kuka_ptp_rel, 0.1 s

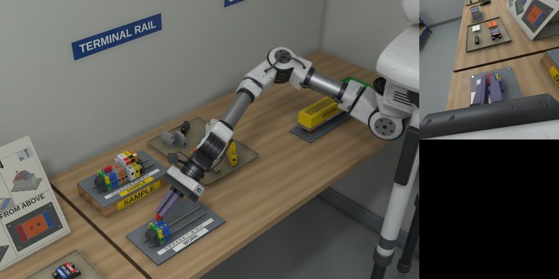R joints -9 108 -110 94 -111 20 46, 593 612 956, 11 81 -58, 99 -14 -1, 7. Torso joints 620. Base. Camera -218 1382 1975, 52 -63 -57, -77 -64 0

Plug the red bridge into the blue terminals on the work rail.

PTP_REL {A1 0.01, A2 -0.17, A3 0.02, A4 0.02, A5 -0.33, A6 0.05, A7 0.18}
GRIP(0.2)
